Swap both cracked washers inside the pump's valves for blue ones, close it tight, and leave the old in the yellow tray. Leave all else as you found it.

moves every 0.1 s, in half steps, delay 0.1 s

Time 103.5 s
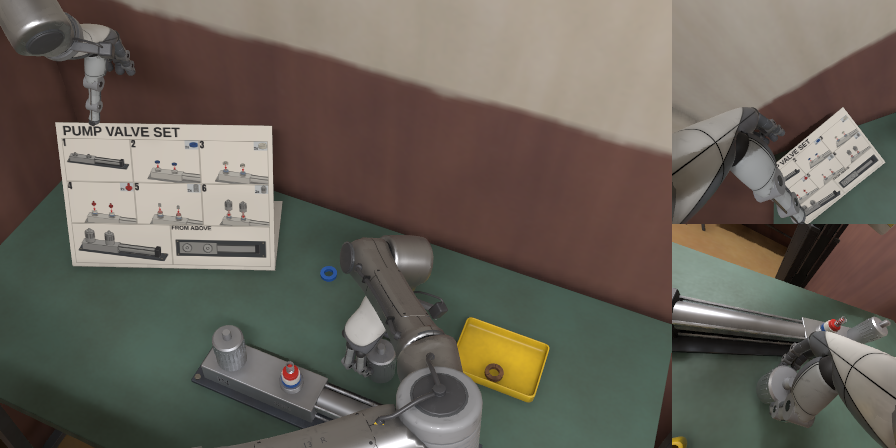C550 R519794421522597513418526449047t514521634i526584635m506584635r489545562e529710348 L413689478500600500485500401104t509510633i525388635m506387635r489387631e328660424

R476436490500474500500t504542485
R453432483500462500500t504542485r500502499
R437430477500452500500t503542485
R429430473500444500500t503542485
R425432472498440501500t503542485
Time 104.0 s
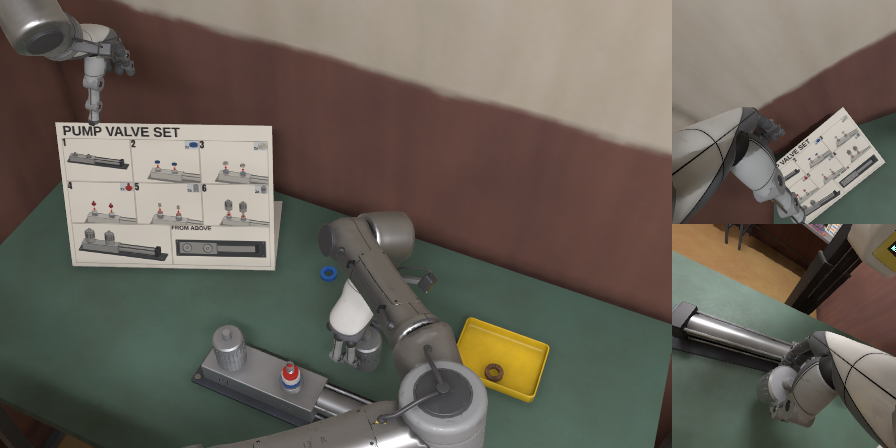C550 R510778418516597519436525427047t514521634i526584635m506584635r489547560e530703347 L413689478500600500485500401104t509510633i525388635m506387635r489387631e328660424

R423434473498440501500t503542485e492478521
R423440473498442501500t503542485e492480521
R423450473498446501500t503542485e491490526
R428464475498456501500t503542485e491498528
R439484478498468501500t503542485e493504525
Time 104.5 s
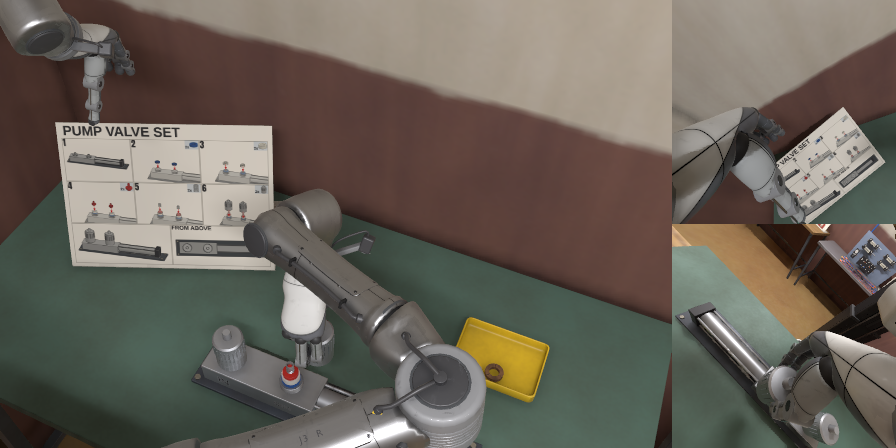C550 R490761411504597525484525404047t514521634i526584635m506584635r489547560e529697349 L413689478500600500485500401104t509510633i525388635m506387635r489387631e329660424

R456508484498476501500t503542485e493514525
R472534491501482502500t503542485e495524518
R486548494501488502500t503542485e496526514
R494550495t503542485
R497542497t503542485
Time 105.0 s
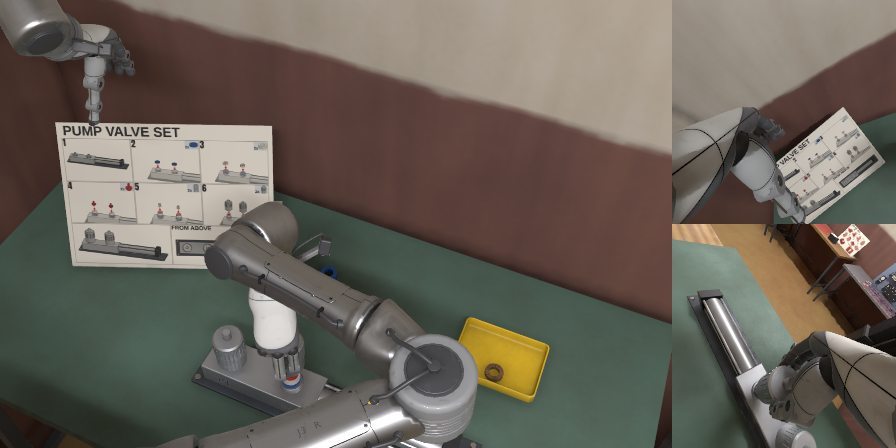C550 R479766408499597525506525403047t514521634i526584635m506584635r489547560e527701354 L413689478500600500485500401104t509510633i525388635m506387635r489387631e329660424

R497532497500500500500t502542485
R497524497t502542485
R498520499t502542485
R498514499t502542485
Rt502542485
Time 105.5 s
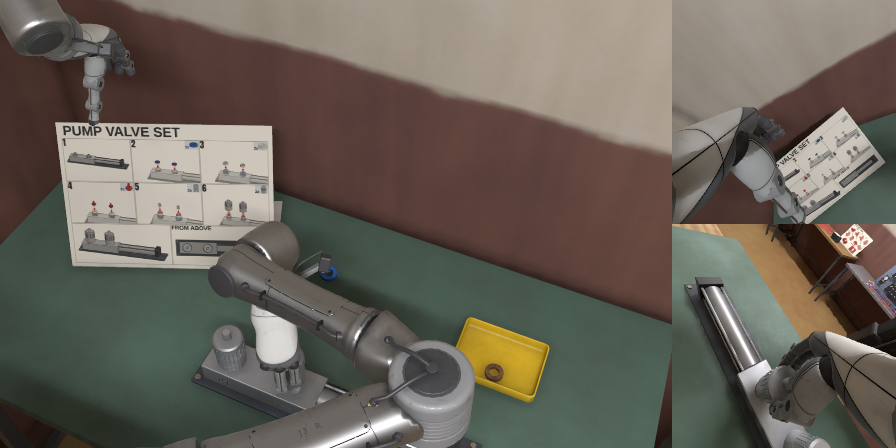C550 R479776408498597524506524403047t514521634i526584635m506584635r489547560e527706355 L413689478500600500485500401104t509510633i525388635m506387635r489387631e328660424

Rt502542485
Rt502542485
Rt502542485
Rt502542485
Rt502542485
Rt502542485
Rt502542485
R499500496t501542485
R499504498t501542485
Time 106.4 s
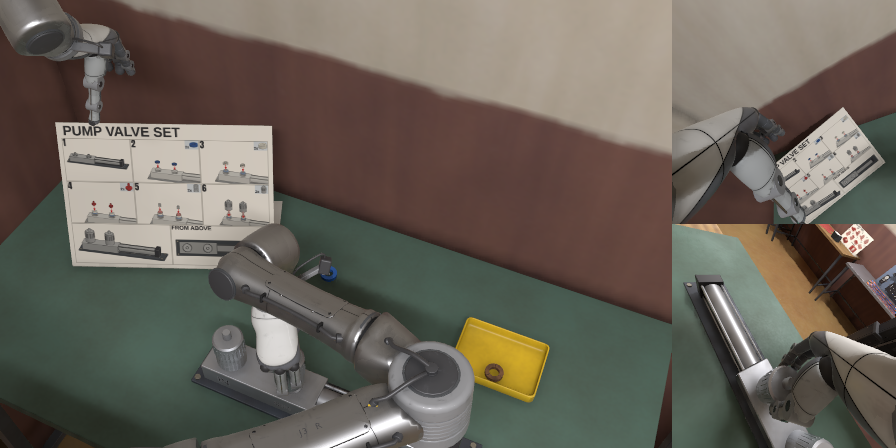C550 R479777408498597524506524403047t514521634i526584635m506584635r489547560e527707355 L413689478500600500485500401104t509510633i525388635m506387635r489387631e329660424

R499506498t501542485
R498506499t501542485
R498504499t501542485
R499504498t501542485
Rt501542485
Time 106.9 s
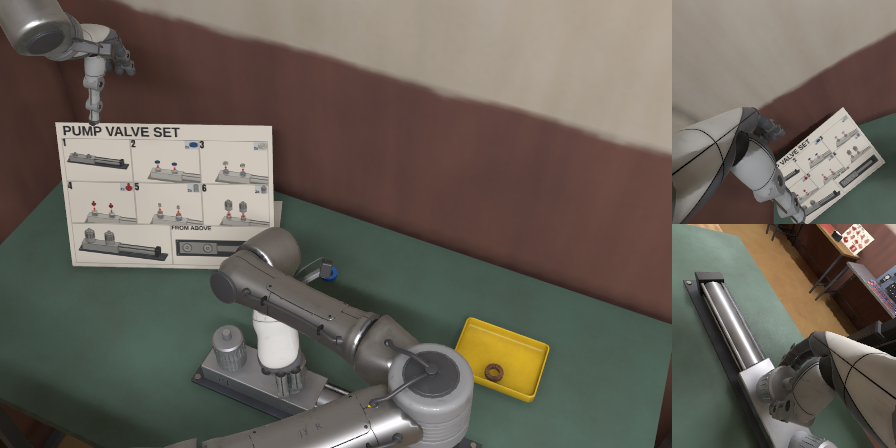C550 R480779408498597524506524403047t514521634i526584635m506584635r489547560e527708355 L413689478500600500485500401104t509510633i525388635m506387635r489387631e329660424

Rt501542485
Rt501542485
Rt501542485
Rt501542485
R498498499t501542485
Rt501542485
Rt501542485
Rt501542485
R498498499500512500500t500542485
R498498499500534500500t500542485
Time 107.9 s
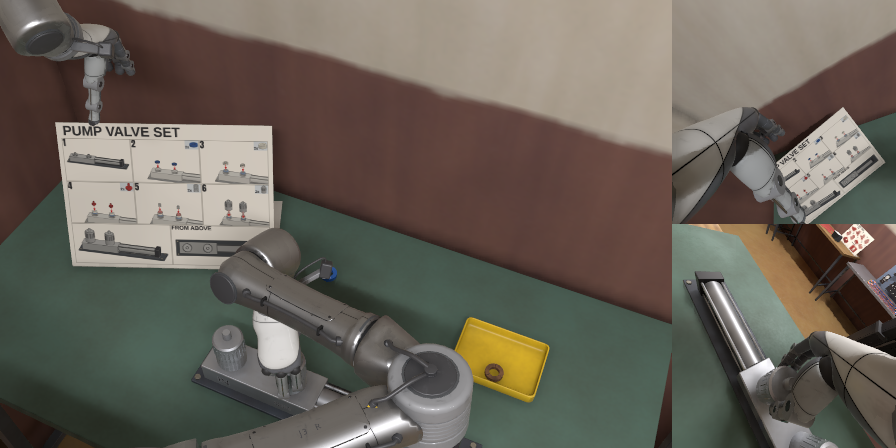C550 R480780408499597524505524403047t514520634i526583635m506584635r489547560e527708355 L413689478500600500485500401104t509510633i525388635m506387635r489387631e329660424

R498498499502564499500t500542485
R496498499502592499500t500542485m500476492
R496498499500610500500t500542485
R496500501500616500500t500542485e512486463
R496498501502616499500t500543485
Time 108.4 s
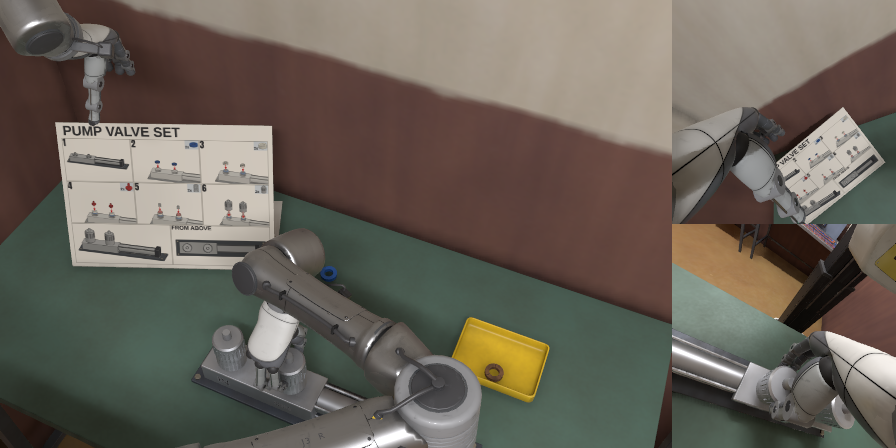C550 R480780408517597517436524427047t514520634i526583635m506584635r489547560e529707350 L413689478500600500485500401104t509510633i525388635m506387635r489387631e329660424

R496498501502616501500t500542485
R499498502502616501500t500543485
R499500502502616499500t500543485
R501500502502616499500t500542485
R501498502504618499500t500543485
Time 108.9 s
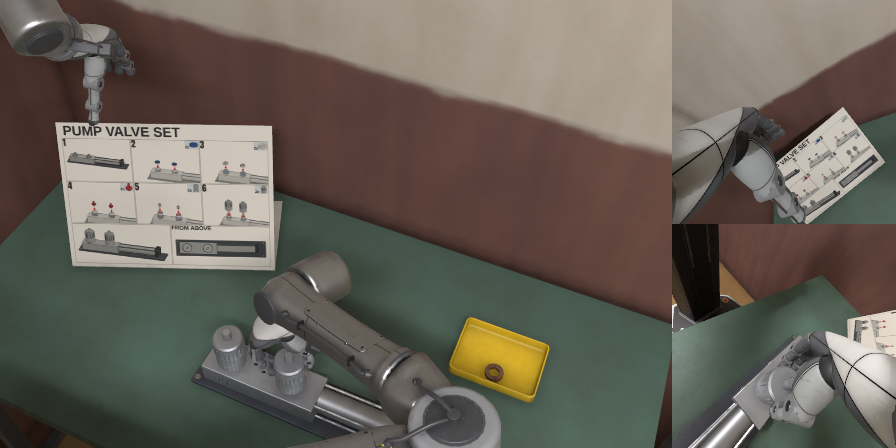C550 R480780408524597492407525525047t514520634i526583635m507584635r489547560e532701337 L413689478500600500485500401104t509510633i525388635m506387635r489387631e328660424

R502498499502616499500t500543485e502486464
R502500499502614499500t500543485
R502498499501616498500t500542485
R501498498501616498500t500543485
R501498498501616498500t500543485m500476493
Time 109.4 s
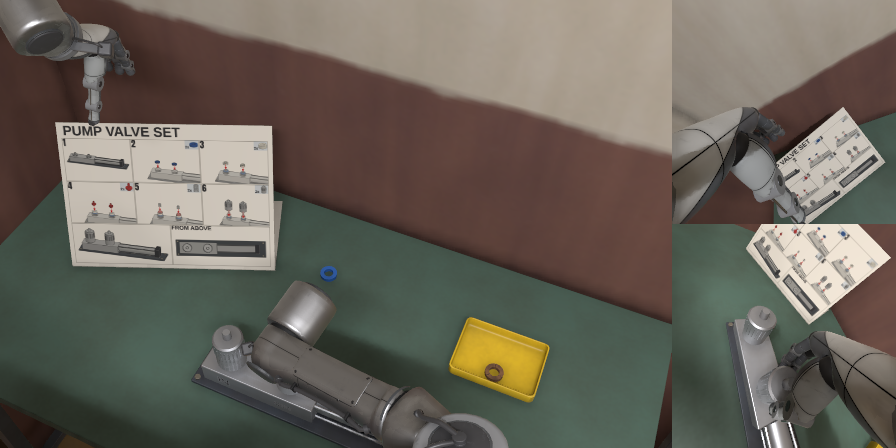C550 R480780408504597475481525595047t514520634i526583635m507584635r489547560e533699327 L413689478500600500485500401104t509510633i525388635m506387635r489387631e329660424

R501498498499616498500t500543485
R499498498499590498500t500543485
R498498499499544498500t500543485
Rt500543485
Rt500543485
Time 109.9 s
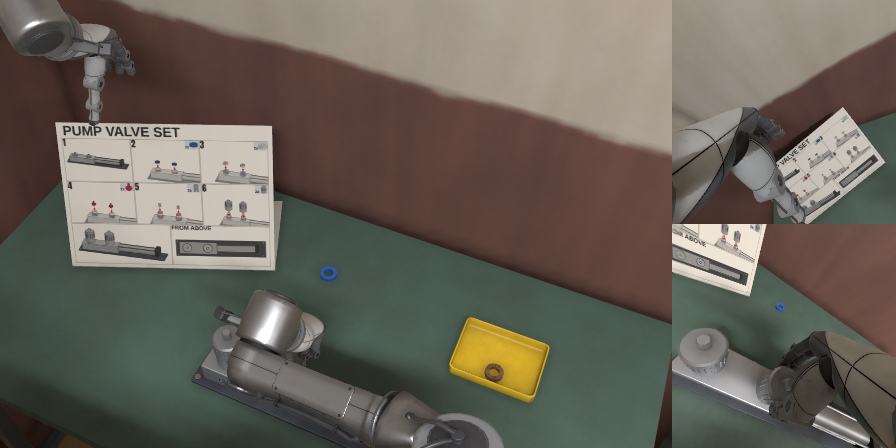C550 R480780408486597480551524583047t514520634i526583635m507584635r489547560e533707331 L413689478500600500485500401104t509510633i525388635m506387635r489387631e329660424

Rt500543484
R498500499t499523495i498488498m500488497
Rt500500501i500499500m500499500
R498498499498496501500t500499500i500501500m500501500
R497500497498492501500i500501500
R497500497500482500500t500501499i500501500m500501500
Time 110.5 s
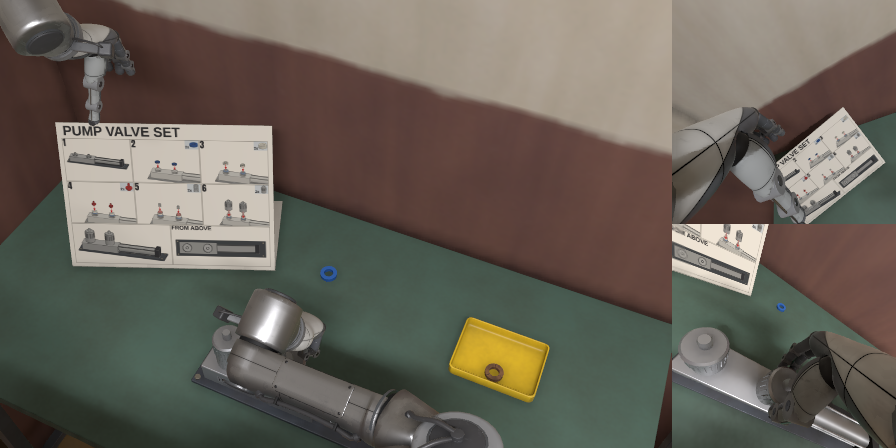C550 R480780408487597478549525584051t513517634i526584635m507585635r489547560e533707332 L413689478500600500485500401104t509510633i525388635m506387635r489387631e329660424

R495498497500462500500t500500499i500501500m500501500
R496498499500436500500t499497500i500505500m500505500e502472485
R496498499498412501500t499493500i499507500m500506500r500498505
R495496497498396501500t499496500
R493496498501392502500t500499500i500501500m500501500r500499506
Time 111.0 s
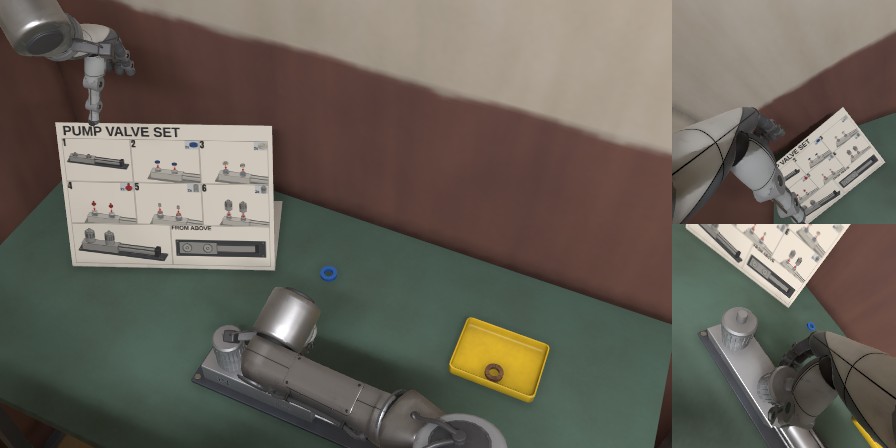C550 R480781408502596473495527596062t512513634i526591635m507591635r489545563e533702329 L413689478500600500485500401104t509510633i525388635m506387635r489387631e329660424

R496496499501390502500i500498500m500498500r500499506
R495496497500390500500i500496500m499496500r500499505
R494496495500392500500t500501500r500499504
R494496495498390501500m500498500
R494496495498390501500
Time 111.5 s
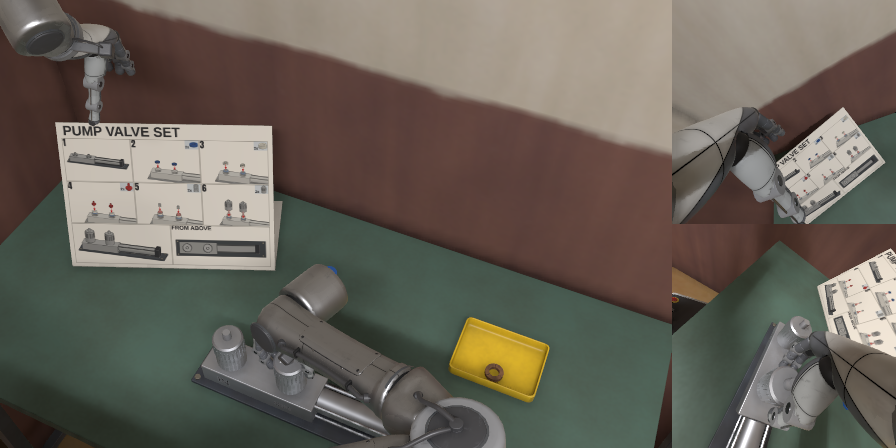C550 R480780408524596488414527544059t512513634i526588635m506588636r489544571e533699332 L413689478500600500485500401104t509510633i525388635m506387635r489387631e329660424

R496496495498390499500
R498498494499390498500
R498498492499390498500e487518556
R498498492498390499500
R501496496499390498500
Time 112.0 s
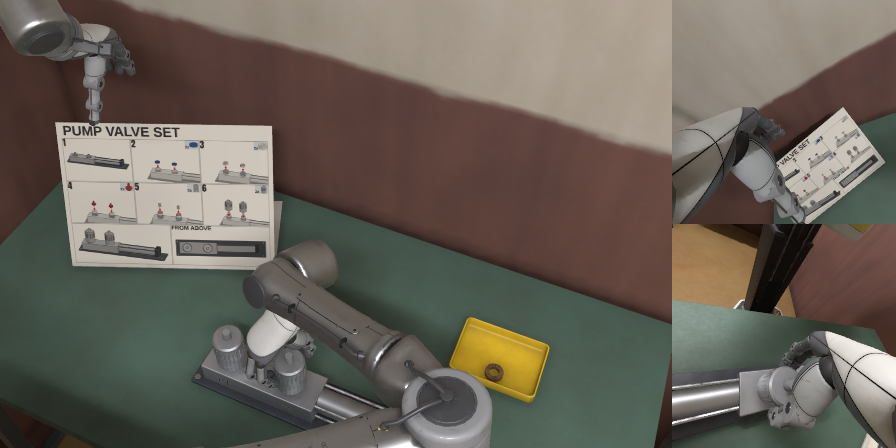C550 R480780408522596516419528448058t513513634i526588635m507588636r489544571e531703343 L413689478500600500485500401104t509510633i525388635m506387635r489387631e328660424

R503498495499390496500
R503498497499392496500
R501498498501390498500
R501496498501390498500e494506521
R504496499501390498500
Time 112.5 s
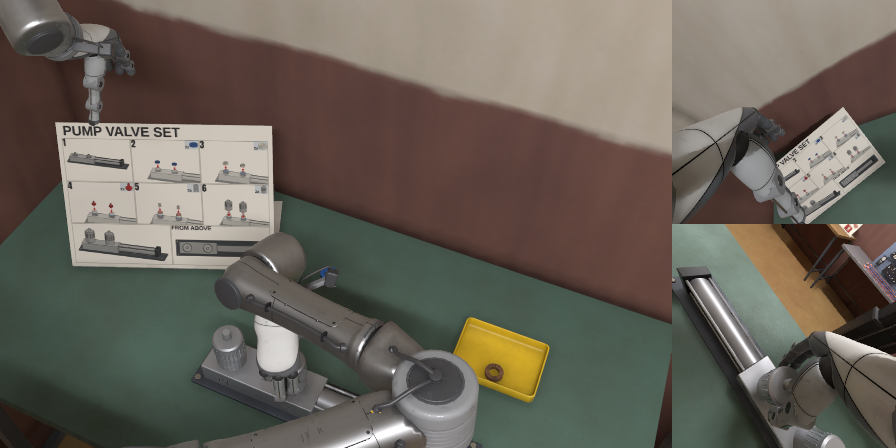C550 R480780408497596529506529404058t513513634i526588635m507588636r489544571e528707352 L413689478500600500485500401104t509510633i525388635m506387635r489387631e328659425

R504496501501392498500
R502498499499416498500
R498498499499460498500
R498498499501490498500
hold
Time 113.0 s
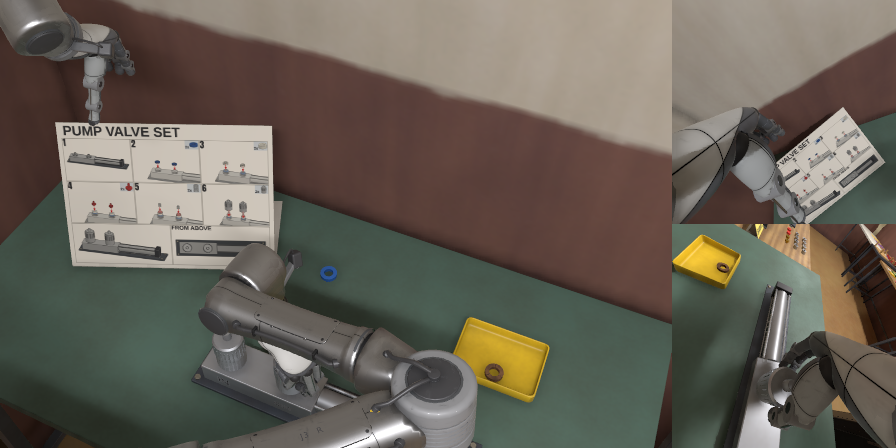C550 R480780408479596520566529431058t513513634i526588635m507588636r489544571e528707352 L413689478500600500485500401104t509510633i525388635m506387635r489387631e329660424

hold
Rt500503500i500496500m500496500
Rt501505500i500495500m500495500
Ri500495500m500495500
Rt500500501i500499500m500499499
Rt501516498i499493499m499492498r500500499
Rt503533492i498484497m499484495r500500497
Rt505545485i498478495m499478493
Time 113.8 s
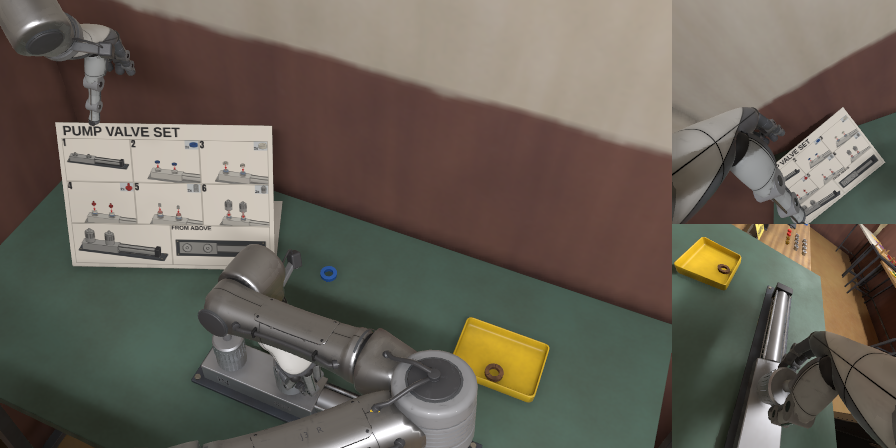C550 R480780408480596521566529431051t513517634i526584635m507584635r489544571e528707352 L413689478500600500485500401104t509510633i525388635m506387635r489387631e329660424

Rt504543485i498478495r500500497
R497498497501512502500t504544485i498476495m500476493r500500497
R497498497502536501500t504543485r500500497
R497498497502564501500t504543485r500500497
R495498497502590501500t504543484m499476492r500501497
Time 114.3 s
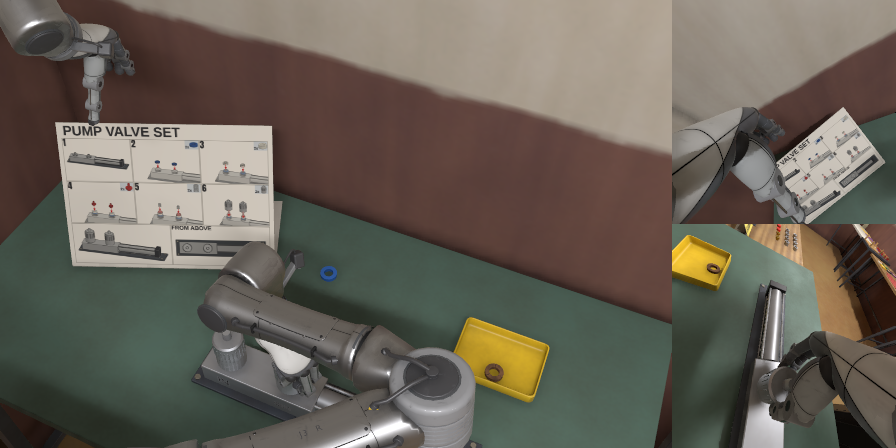C550 R480780408484596523557528423047t513520634i526583635m507584635r489544566e528708353 L413689478500600500485500401104t509510633i525388635m506387635r489387631e328660424

R493498498502604501500t504544484r500501497e503494497
R493498498502610501500t504543485r500501497
R493498498504612501500t504543485
R494498500504612501500t504543485r500501498
R494498502504612501500t504543485
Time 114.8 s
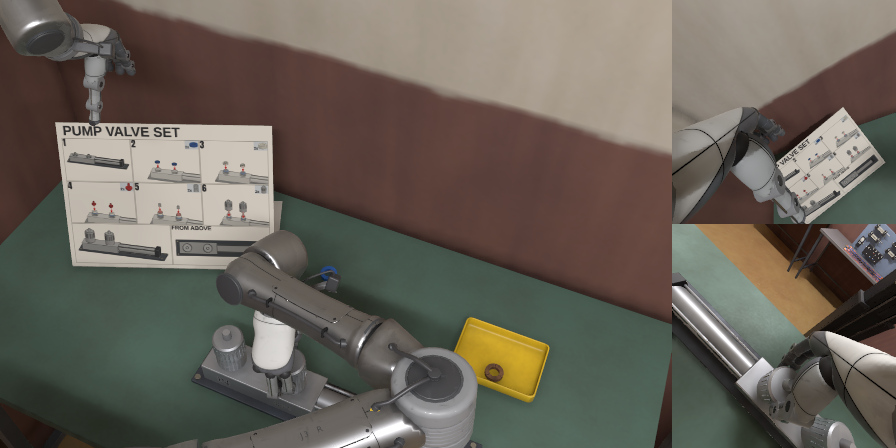C550 R480780408510596526470528409047t514520634i526583635m507584635r489545562e528707352 L413689478500600500485500401104t509510633i525388635m506387635r489387631e329660424

R494498502504610501500t504543485r500501499e511482461
R494498502506610498500t504543485
R497498503506610498500t504543484
R497498505504610499500t504544484
R499498504503612497500t504543484
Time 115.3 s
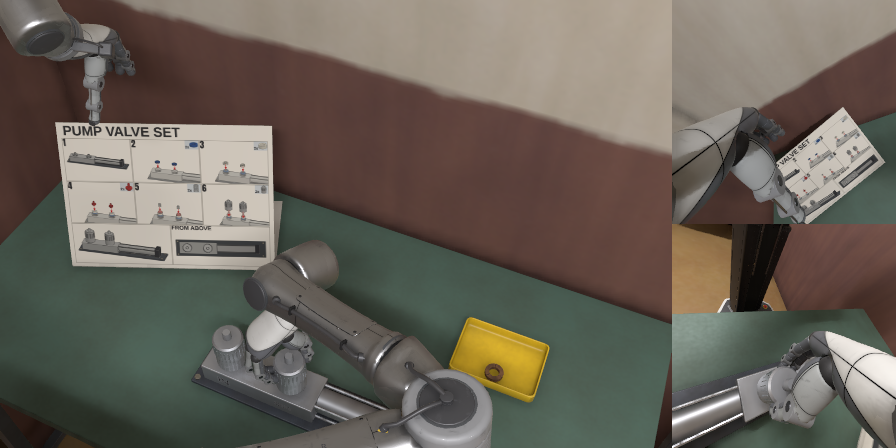C550 R480780408528596504406528482048t513519634i526583635m507584635r489546560e531703342 L413689478500600500485500401104t509510633i525388635m506387635r489387631e329660424

R499498504503610495500t504544484
R501498504503610495500t504543484
R502498501501610496500t504544484
R502498501501610496500t504544484
R502498501499610496500t504544484
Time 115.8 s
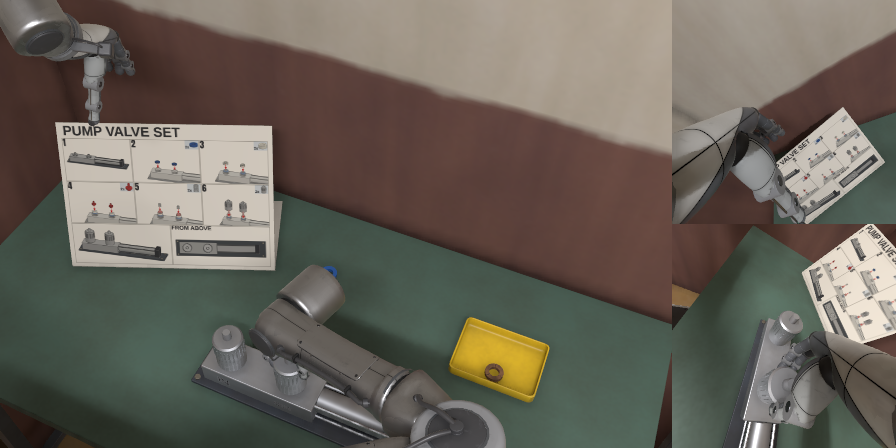C550 R480780408517596477439528574048t513519634i526583635m507584635r489546560e533700331 L413689478500600500485500401104t509510633i525388635m506387635r489387631e329660424

R502498501497610497500t504544484
R502498499497610497500t504544484
R504498499497612497500t504544484e498530530
R502498499495586497500t504544484
R500498500495540497500t504544484
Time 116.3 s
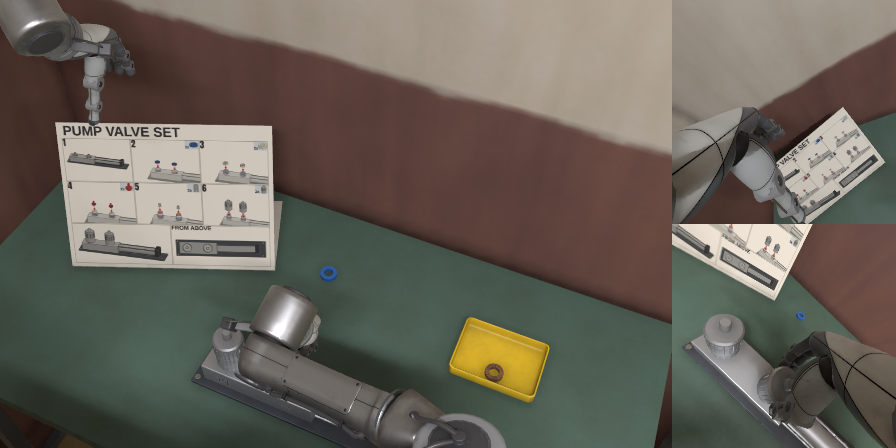C550 R480780408488596474534528590047t513519634i526583635m507584635r489546560e533704330 L413689478500600500485500401104t509510633i525388635m506387635r489387631e329660424

Rt504544484
Rt504544484
Rt504544484
R498498499500500500500t503544485
Rt503544485m499477493
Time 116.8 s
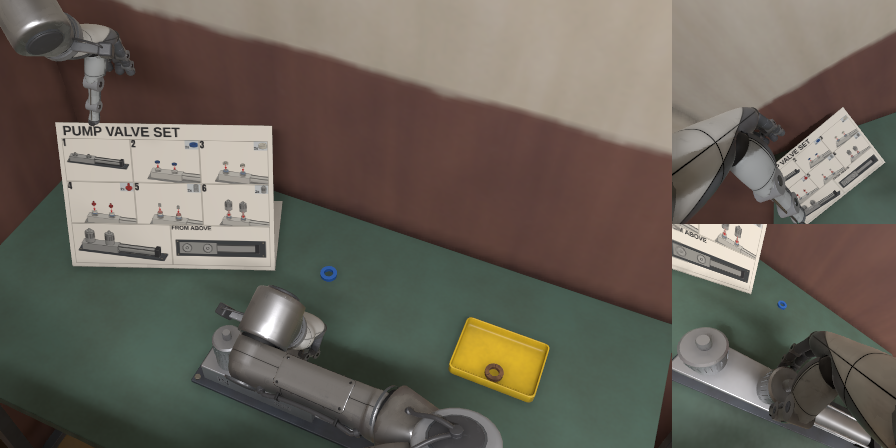C550 R480781408485596476550528582047t513519634i526583635m507583635r489546560e533706333 L413689478500600500485500401104t509510633i525388635m506387635r489387631e329660424

Rt503544485
Rt503544484
R498498499500500500500t503544484
Rt503544484
Rt503544484
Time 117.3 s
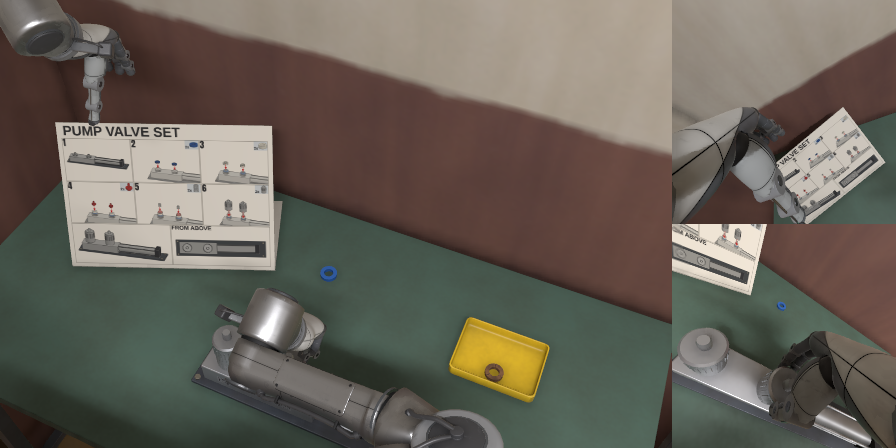C550 R480781408486597479550526583047t514519634i526583635m506583635r489546560e533706332 L413689478500600500485500401104t509510633i525388635m506387635r489387631e329660424

Rt503543485i497476494
Rt501531491i498483496m500483495
R498498501494500502500t500509499i499495500m500495499
R498496501490498503500t500499500i500501500m500501500
R498496501492494502500
R498498499496488501500t500501500i500501500m500501500
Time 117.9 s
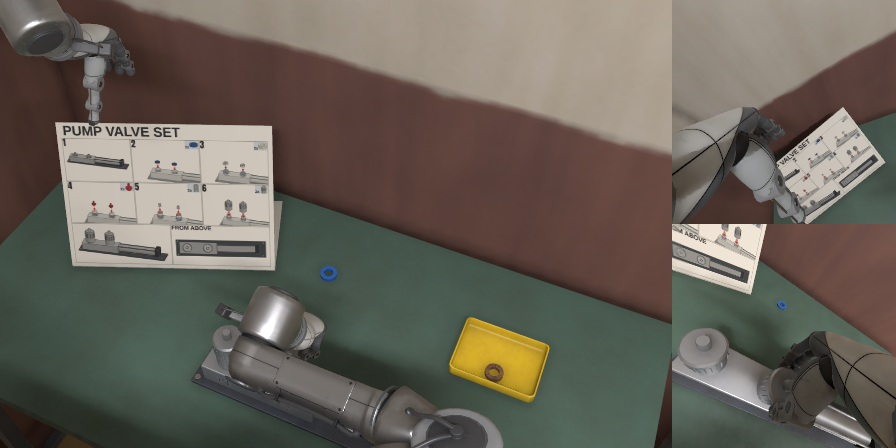C550 R480780408485596476549528582050t513517634i526584636m506584635r489546560e533706333 L413689478500600500485500401104t509510633i525388635m506387635r489387631e329660424

R497498497499470498500t500501500i500501500m500501500
R497498497500448500500t500499499i500503500m500504500
R496498499498420501500t499495500i500506500m500507500r500499504
R493498498498400501500i500506500r500499506
R493498498501392502500t500498500i500502500m501502500r500499507
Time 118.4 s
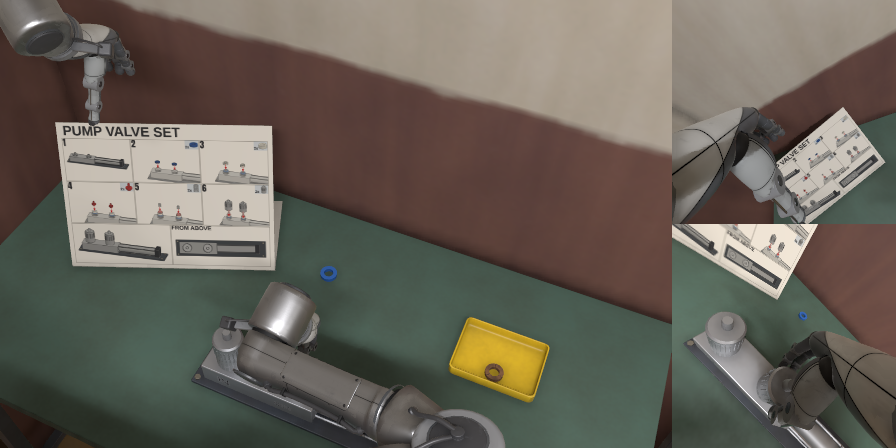C550 R480780408496595470513530595057t513514633i526588636m506589636r489546561e533703331 L413689478500600500485500401104t509510633i525388635m506387635r489387631e329660424

R493496498501390502500t500501500i500499500m501498500r500499506
R493496496501390502500t500502500i500497500m500497500r500499505
R494496495501390502500r500499503
R494498495501390502500r500499502
R494498493500390500500m500499500
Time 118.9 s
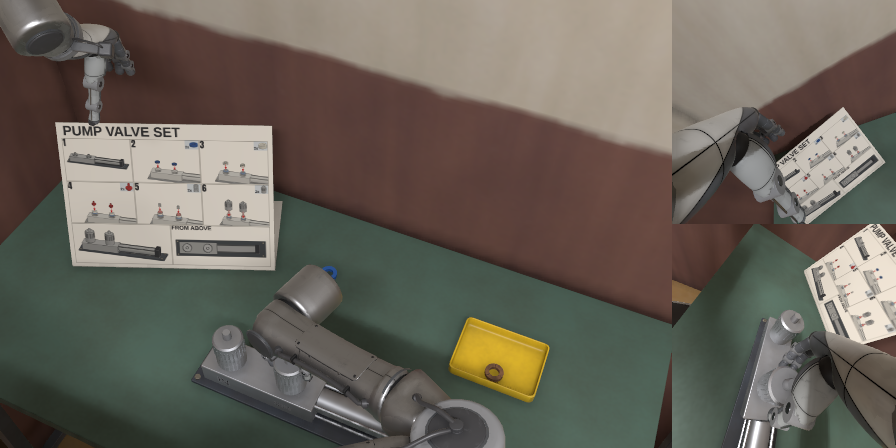C550 R480780408524595482425530558059t512513634i526589636m507589636r489544570e533700333 L413689478500600500485500401104t509510633i525388635m506387635r489387631e329660424

R496496493498390501500e491510548
R496496493498392501500
R498498494498392501500
R500498494498390499500
R500498494499390498500
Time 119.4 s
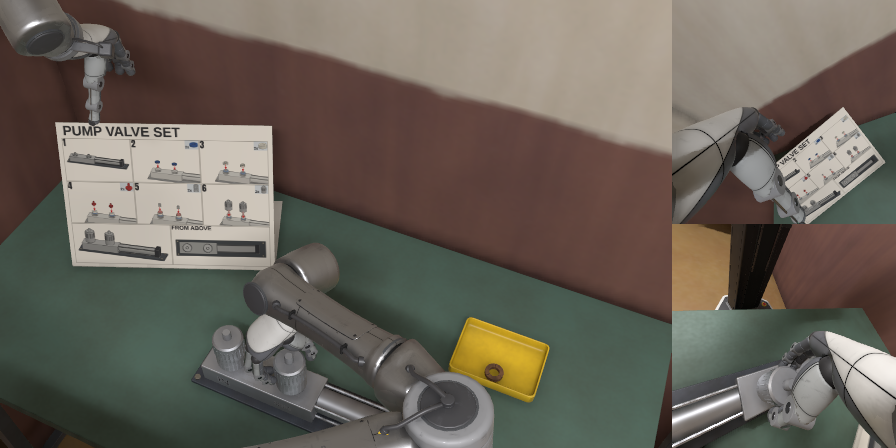C550 R480780408527596512411529464059t512513634i526588636m507588636r489543571e531703343 L413689478500600500485500401104t509510633i525388635m506387635r489387631e329660424

R500498494499390498500
R501496496499390498500
R501498498498390499500e488510537
R501498498499390496500
R504498499499390496500
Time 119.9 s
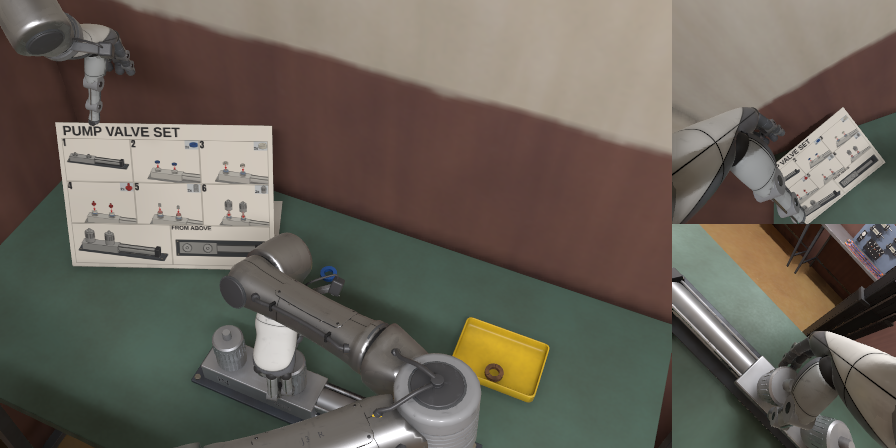C550 R480780408502596529487529405059t512513634i526588636m507588636r489543571e529706351 L413689478500600500485500401104t509510633i525388635m506387635r489387631e329660424

R504498499499390498500
R502498499499400498500
R499498498499440498500
hold
hold
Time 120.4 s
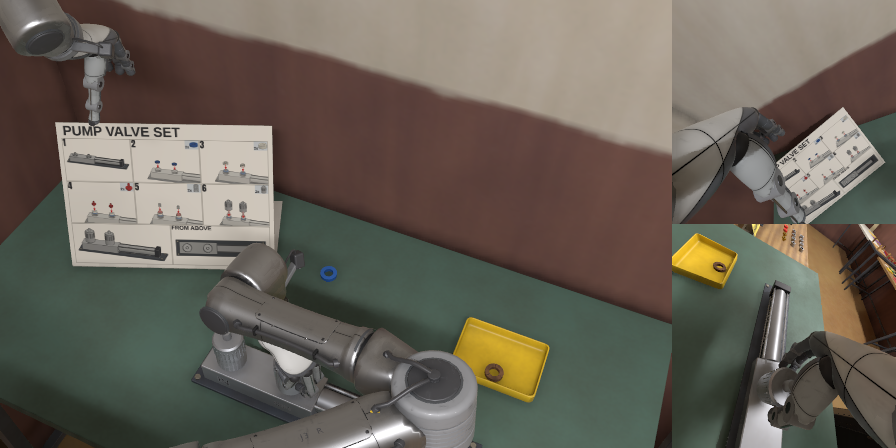C550 R480780408479596521565529430059t512513634i526588636m507588636r489543571e528707352 L413689478500600500485500401104t509510633i525388635m506387635r489387631e329660424

hold
Rt501504500i500496500m500496500
Rt501505500i500495500m500495500
Ri500495500m500495500
Rt500499500i500499500m500499500
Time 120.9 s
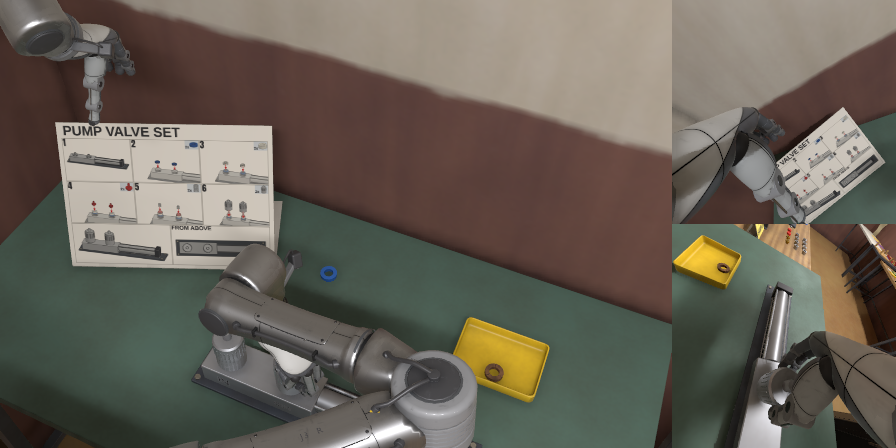C550 R480780408480596520566529431053t513516634i526585636m507585636r489543571e528708352 L413689478500600500485500401104t509510633i525388635m506387635r489387631e329660424

Rt501518498i499492499m500491498r500500498
Rt503535492i498484497m500483495r500500497
Rt505545485i498478495m499478492r500500497
Rt504543486i498478495r500500497
R497496497502514499500t504544484i497476494m500476492r500500497
R497496497502536501500t504543485r500500497
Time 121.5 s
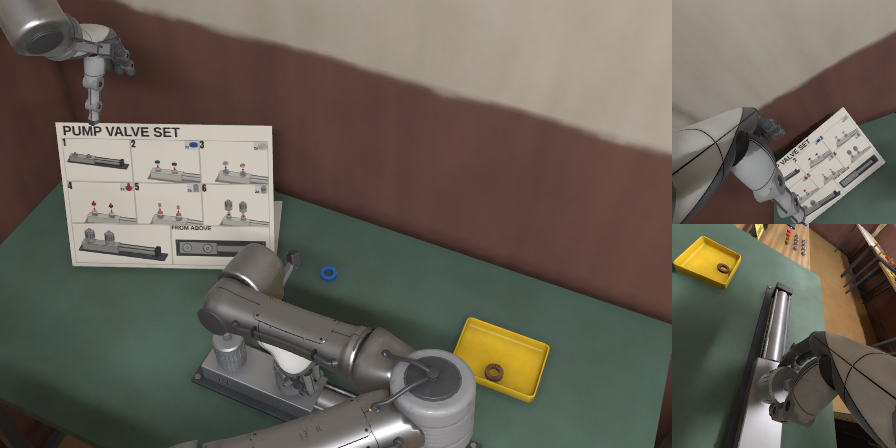C550 R480781408481596520565528429047t514520634i527583635m506584635r489543567e528708353 L413689478500600500485500401104t509510633i525388635m506387635r489387631e329660424

R497498497502566501500t504543485r500500497
R494498495502592501500t504543485r500501497
R493498498502608501500t504544485r500501497e503494497
R493498498502610501500t504544485
R494498500502610501500t504544484r500501498
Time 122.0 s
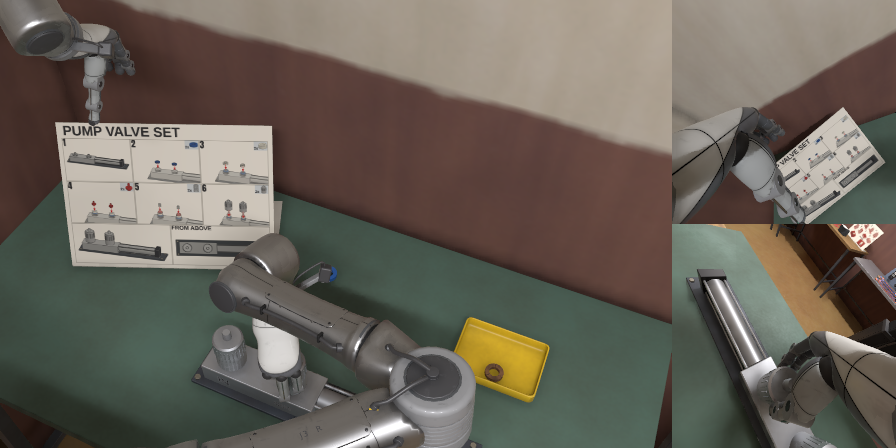C550 R480781408502596528497528404048t514520634i527583635m506584635r489544562e528707353 L413689478500600500485500401104t509510633i525388635m506387635r489387631e329660424

R494498500502612501500t504544485
R494498502504612501500t504543485r500501499
R494498502504610499500t504543485r500502499e511482461
R497498503504610499500t504543485
R497496503504610499500t504544485
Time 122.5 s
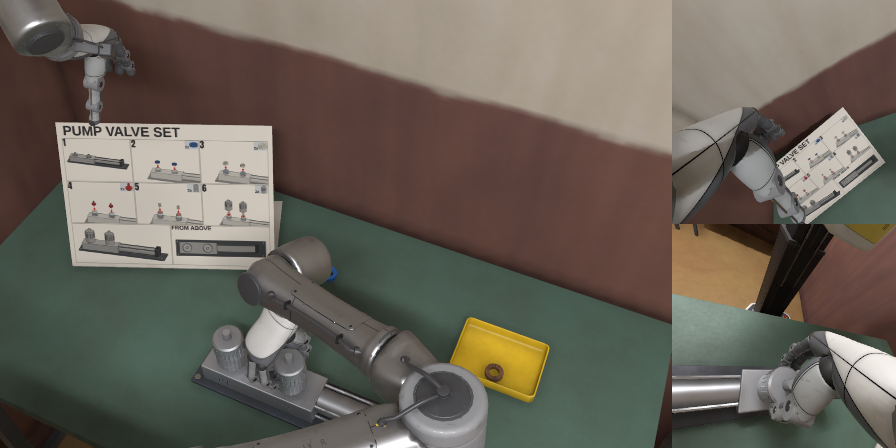C550 R480781408526596512415528455048t513519634i527583635m507584635r489546560e530705346 L413689478500600500485500401104t509510633i525388635m506387635r489387631e329660424

R497498505503610497500t504544485
R499498504503612497500t504544484
R501498504503610497500t504544485
R501498504501610498500t504544485
R503498503501610496500t504544485
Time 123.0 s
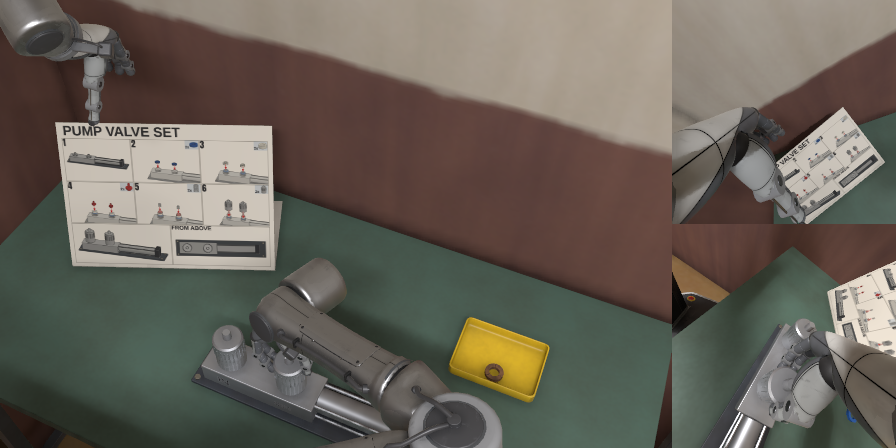C550 R480781408523596483420529553048t513519634i527583635m507584635r489547560e532701334 L413689478500600500485500401104t509510633i525388635m506387635r489387631e329661424

R502498501501610496500t504544484
R502498501499610496500t504544484
R502498501499610498500t504544484
R504498499499610498500t504544484m499476493
R504496499498610499500t504544484e498526530
